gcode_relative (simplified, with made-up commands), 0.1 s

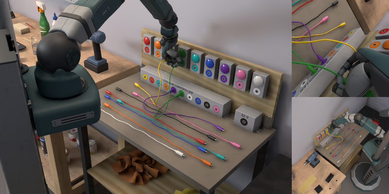R 620 330 1015, 44 -42 -79, -16 83 -53, 0, tips 18 37 106, 19 53 109, 7 45 63. Base. Camera -62 -852 1656, 35 79 -51, 91 -41 -1

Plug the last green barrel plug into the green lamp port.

G91 G1 X-0.8 Y-1.1 Z0.0
